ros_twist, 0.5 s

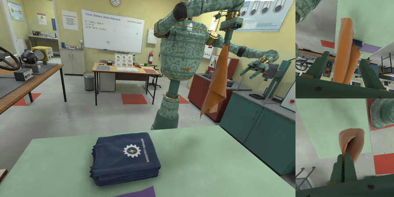R 452 24 1492, 17 0 -99, -99 1 -17, 3. L 427 321 1306, 0 -71 -71, 100 0 0, 66. Base. Camera 1136 -639 1459, -86 29 -41, 26 96 13

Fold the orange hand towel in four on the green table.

right_twist: {linear: {x: 0.000, y: 0.000, z: 0.000}, angular: {x: 0.00, y: 0.00, z: 0.00}}
right_gripper: {position: 0.000}
left_twist: {linear: {x: 0.000, y: 0.000, z: 0.000}, angular: {x: 0.00, y: 0.00, z: 0.00}}
left_gripper: {position: 0.066}
cmd_vel: {linear: {x: 0.000, y: 0.000}, angular: {z: 0.000}}
